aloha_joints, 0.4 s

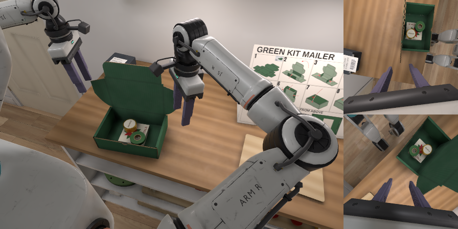R joints 101 40 -84 94 -79 100 -72, 475 -181 169, -1 4 -100, 79 62 2, 60. L joints 113 39 -102 87 -68 90 -24, 502 187 177, -1 -10 -99, -94 -33 4, 60. Torso joints 289. Base. Camera 57 -288 647, 63 21 -75, 31 -95 0
[1.967, 0.673, -1.775, 1.511, -1.187, 1.568, -0.416, 0.47, 1.759, 0.690, -1.472, 1.645, -1.377, 1.746, -1.250, 0.47, 0.289, 0.000, 0.000, 0.000]

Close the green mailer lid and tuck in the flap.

[1.968, 0.673, -1.775, 1.512, -1.187, 1.569, -0.416, 0.47, 1.765, 0.567, -1.497, 1.277, -1.367, 1.738, -0.749, 0.47, 0.289, 0.000, 0.000, 0.000]
